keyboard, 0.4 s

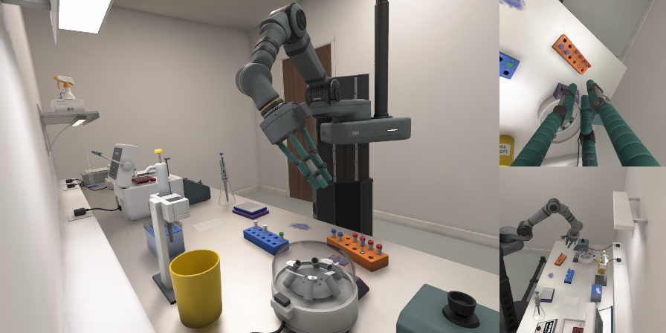R 163 152 597, 49 86 -15, 82 -40 41, 24. Base. Camera 364, -1 17 99, 100 8 0

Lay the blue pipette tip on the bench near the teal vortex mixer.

> d17 f23 s10 k5 q15 j2
